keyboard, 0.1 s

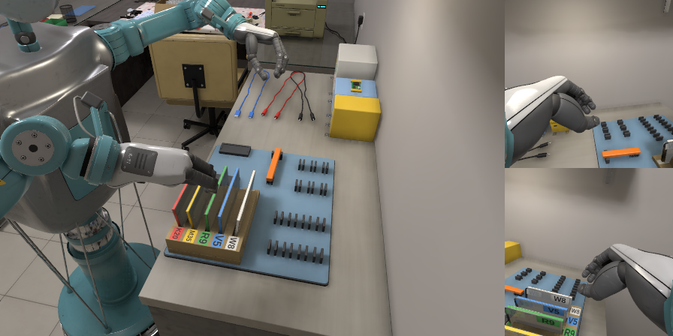R -84 367 399, 41 79 46, 90 -25 -36, 15, tips 15 32 124, 21 62 125, 4 61 125. L 41 358 765, 20 72 -66, -97 26 -2, 15, tips 14 -32 124, 21 -62 125, 5 -62 125. Base. Camera 586, 0 65 76, 100 0 0

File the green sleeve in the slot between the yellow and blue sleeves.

R> a1 r2 s5 i1 e1 l1
